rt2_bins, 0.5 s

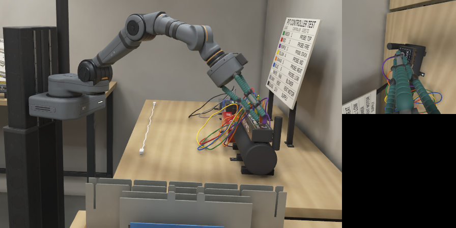R 859 -171 1053, 69 -3 -72, -32 -91 -26, 17. Base. Camera 1033 -1457 1347, -33 92 -23, 94 34 3

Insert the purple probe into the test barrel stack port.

0 127 128 119 128 128 128 255 128 128 128
